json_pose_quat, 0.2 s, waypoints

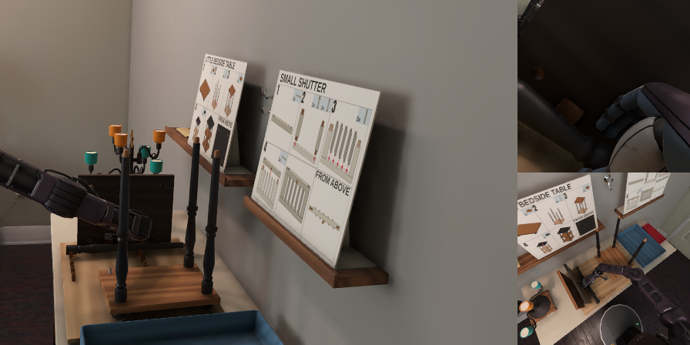R 527 55 50, -5 45 -89, 0 89 45, 40, tips 12 13 104, 18 66 105, 3 66 105, -10 67 103, -23 69 92. Base. Camera 297 -1640 707, 35 91 -23, 94 -34 9
{"arm": {"position": [0.527, 0.055, 0.050], "rotation": [0.025, 0.006, -0.972, -0.232], "gripper": 0.040, "thumb": [0.012, 0.013, 0.104], "index": [0.018, 0.066, 0.105], "middle": [0.003, 0.066, 0.105], "ring": [-0.010, 0.067, 0.103], "little": [-0.023, 0.069, 0.092]}, "base": [0.000, 0.000, 0.000]}

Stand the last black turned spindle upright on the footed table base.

{"arm": {"position": [0.527, 0.055, 0.042], "rotation": [0.025, 0.006, -0.973, -0.231], "thumb": [0.012, 0.012, 0.104], "middle": [0.003, 0.067, 0.105], "little": [-0.023, 0.068, 0.092]}}
